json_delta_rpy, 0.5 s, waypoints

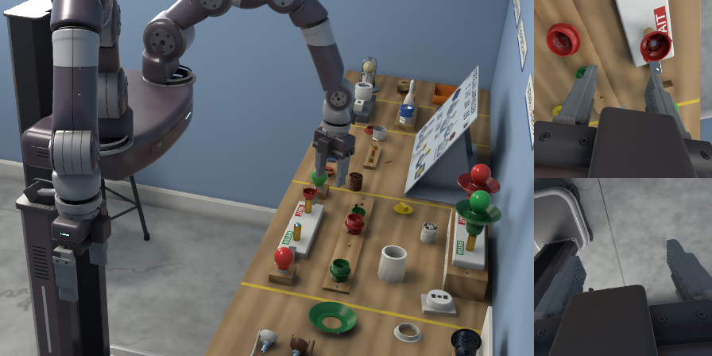R 189 -524 1067, 0 0 -100, 0 -100 0, 94. L 474 223 926, 0 0 -100, -88 48 0, 56. Base. Camera 690 -1415 1792, -20 86 -47, 97 25 5

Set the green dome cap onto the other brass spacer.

{"right": {"position": {"x": 0.4, "y": 0.3, "z": 0.1}, "rotation": {"roll": -0.1, "pitch": 0.0, "yaw": 0.0}}, "left": {"position": {"x": 72.4, "y": 21.3, "z": -44.0}, "rotation": {"roll": 0.2, "pitch": -0.2, "yaw": 66.5}}, "base": {"forward": 0.0, "left": -0.2, "turn_left": 0.0}}
